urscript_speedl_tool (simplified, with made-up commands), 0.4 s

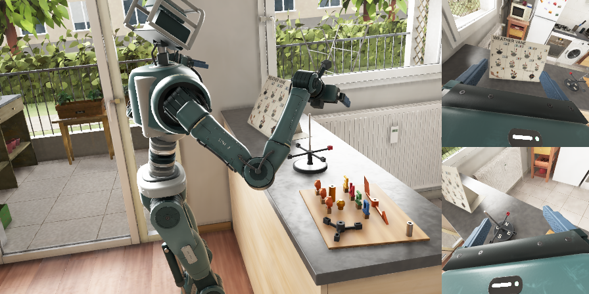R 337 314 1240, 53 50 69, 79 0 -61, 110. L -103 242 1930, 94 29 16, 16 0 -99, 110. Base. Camera 612, -3 33 94, 100 9 0

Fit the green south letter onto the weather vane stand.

right: speedl(in_tool([-0.320, 0.194, -0.147, -0.08, -0.65, 0.11]), a=5)
right: rq_move(0)
left: speedl(in_tool([0.000, 0.000, 0.000, 0.00, 0.00, 0.00]), a=5)
left: rq_move(0)
set_base([0.000, 0.000, 0.000])
